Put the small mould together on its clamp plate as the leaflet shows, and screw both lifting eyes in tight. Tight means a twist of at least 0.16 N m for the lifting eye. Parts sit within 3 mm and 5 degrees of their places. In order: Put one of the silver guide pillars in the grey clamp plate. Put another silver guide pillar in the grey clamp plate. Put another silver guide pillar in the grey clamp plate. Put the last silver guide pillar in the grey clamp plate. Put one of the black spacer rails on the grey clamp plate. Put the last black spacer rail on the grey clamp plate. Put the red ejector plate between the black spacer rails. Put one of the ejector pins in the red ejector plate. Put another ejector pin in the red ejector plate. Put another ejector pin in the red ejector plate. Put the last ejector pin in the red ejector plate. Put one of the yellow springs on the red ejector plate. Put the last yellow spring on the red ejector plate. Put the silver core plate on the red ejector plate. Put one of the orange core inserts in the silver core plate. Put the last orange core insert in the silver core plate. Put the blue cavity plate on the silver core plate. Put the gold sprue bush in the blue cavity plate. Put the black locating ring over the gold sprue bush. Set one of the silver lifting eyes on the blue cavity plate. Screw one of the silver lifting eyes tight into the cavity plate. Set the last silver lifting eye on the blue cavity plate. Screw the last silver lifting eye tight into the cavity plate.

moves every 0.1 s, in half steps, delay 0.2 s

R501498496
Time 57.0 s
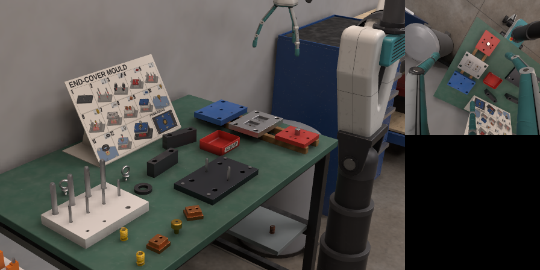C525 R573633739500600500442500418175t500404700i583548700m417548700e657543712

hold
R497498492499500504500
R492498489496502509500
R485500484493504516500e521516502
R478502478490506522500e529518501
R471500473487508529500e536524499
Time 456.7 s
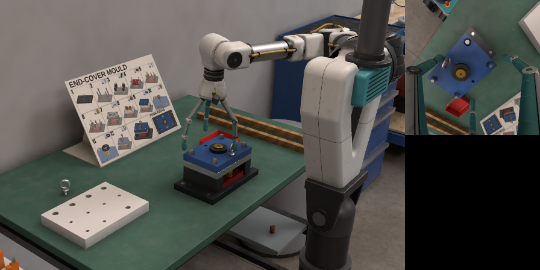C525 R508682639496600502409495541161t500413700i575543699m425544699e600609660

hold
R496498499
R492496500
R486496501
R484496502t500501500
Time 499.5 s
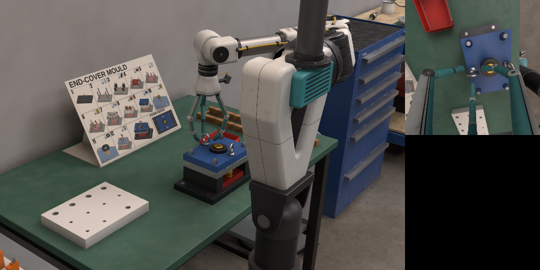C525 R507682650500600499537500407047t500470700i526515699m474515700e598601654

R501498496500358500500
R502498498500360500500
R502498498500384500500e502494500
R500498498500426500500
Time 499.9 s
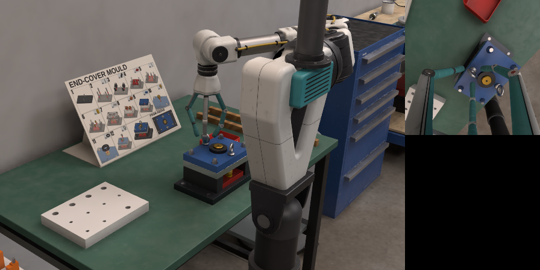C525 R507682649500600499593499463047t500470700i526515699m474515700e597600654

hold
hold
hold
hold
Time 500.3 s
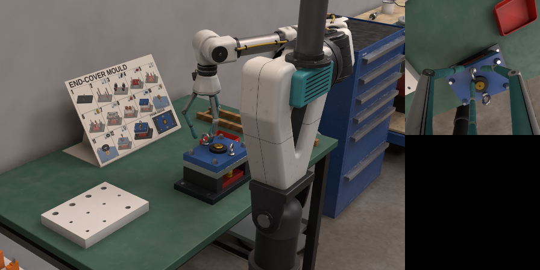C525 R507682650501600499600499494047t500470700i526515699m474515700e597600654

R501496496
Rt500504500i498499500m502498500
Rt500509500i493496500m507496500
R501496496t500513500i490494500m510494500
Rt500512500i490494500m511494500
Rt500506500i496498500m505497500
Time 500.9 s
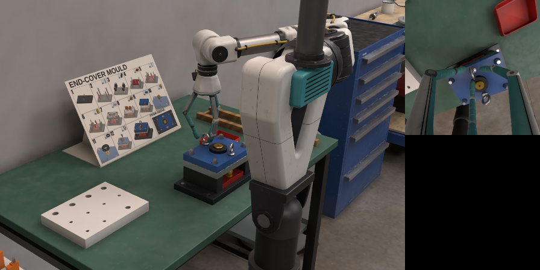C525 R507682649501600499600499494030t500480700i519511699m481511700e597600654

Rt500503500i496498500m500500499
R502498498502508502500t500503499i497498499m505497498
R500498498502544502500t500508497i491495497m512494496
R502498498500588500500m511494497
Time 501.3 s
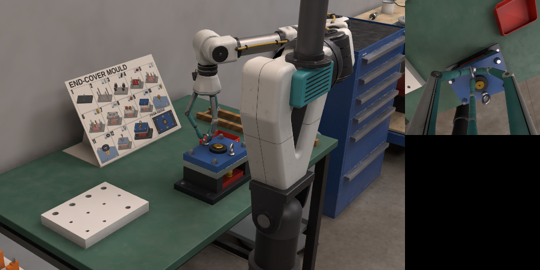C525 R507682649500600499600500493018t500487700i513508699m484509699e597600654

R502498500500620500500i494497498m510495497
R502498500500636500500t500506498i494497498m508496497
R502496500500640500500t500508497i492496497m508497497e506498499
R504496499500642500500t500509496i490494495m509496496
